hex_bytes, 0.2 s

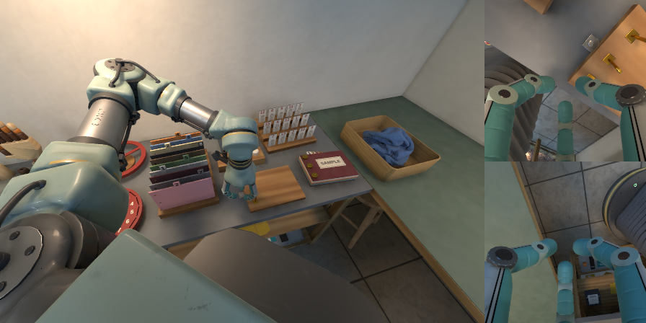R 581 381 -233, 0 100 -1, -89 0 46, 22, tips 0 -19 147, 16 9 146, -16 9 146. L -6 513 315, 0 100 0, 12 0 99, 26, tips 0 21 146, 18 -11 147, -18 -10 147. Base. Head 28 48. Camera 622, 0 75 66, 100 0 0

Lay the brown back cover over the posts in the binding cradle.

83D7F67FB8017F2800D8280080080080080080080080080080B7CB7E77F67FC800CFC80080080080080080080080080063B72C90F800800
